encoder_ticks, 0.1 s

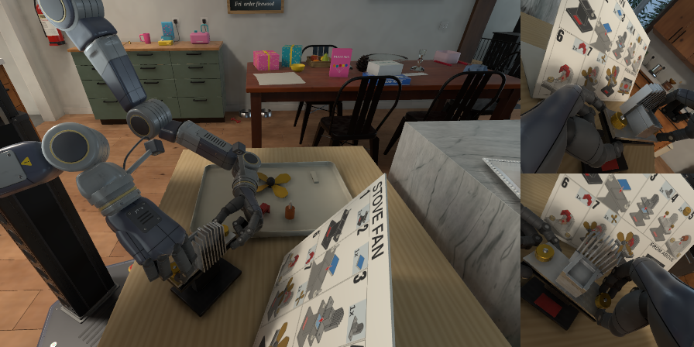R joints 24 42 -73 88 10 -78 56, 537 -59 113, 0 0 -100, 100 -6 0, 23, tips 14 28 124, 24 66 125, 6 66 125, -9 40 64, -21 40 58. L joints 12 30 -4 35 92 -72 -30, 561 60 83, -19 -97 -17, -98 20 0, 28, tips 16 -19 124, 16 -79 125, 7 -45 63, -10 -43 56, -22 -42 51. Torso joints 663. Base. Camera 801 -249 497, -37 74 -56, 90 45 -1
2320,2524,1216,3052,2161,1156,2684,23,14,28,124,24,66,125,6,66,125,-9,40,64,-21,40,58,2183,2391,2007,2447,3092,1232,1710,28,16,-19,124,16,-79,125,7,-45,63,-10,-43,56,-22,-42,51,663,0,0,2048

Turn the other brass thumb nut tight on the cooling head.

2339,2520,1213,3057,2179,1186,2636,16,15,32,125,24,62,125,6,62,125,-10,40,66,-21,39,59,2183,2392,2006,2447,3092,1232,1712,13,21,-53,113,19,-45,115,7,-44,63,-11,-43,56,-21,-42,51,663,0,0,2048
